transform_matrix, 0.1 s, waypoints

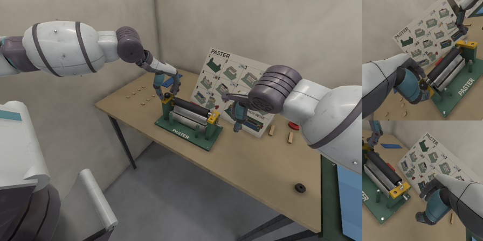R 641 209 936, 0 1 -100, 85 53 0, 48, tips 21 24 153, 34 92 155, 9 92 155. L 549 514 958, 0 0 -100, -100 8 0, 43, tips 23 -27 153, 34 -90 154, 9 -91 154. Base. Head 47 45. Camera 205 59 1348, 48 52 -71, 73 -69 0
right matrix: -0.530 0.848 -0.004 0.641 0.848 0.530 0.012 0.209 0.012 0.003 -1.000 0.936; gripper: 0.048; thumb: 0.021 0.024 0.153; index: 0.034 0.092 0.155; middle: 0.009 0.092 0.155
left matrix: -0.083 -0.997 0.002 0.549 -0.997 0.083 0.002 0.514 -0.002 -0.002 -1.000 0.958; gripper: 0.043; thumb: 0.023 -0.027 0.153; index: 0.034 -0.090 0.154; middle: 0.009 -0.091 0.154
base: 0.000 0.000 0.000
head: 0.816 0.785

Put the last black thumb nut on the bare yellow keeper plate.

right matrix: -0.454 0.891 -0.005 0.623 0.891 0.454 0.003 0.213 0.005 -0.003 -1.000 0.911; middle: 0.009 0.092 0.154
left matrix: -0.076 -0.997 0.002 0.548 -0.997 0.076 0.004 0.515 -0.004 -0.002 -1.000 0.971; gripper: 0.042; thumb: 0.023 -0.026 0.153; index: 0.033 -0.090 0.154; middle: 0.009 -0.089 0.155
base: 0.000 0.000 -0.001
head: 0.808 0.785
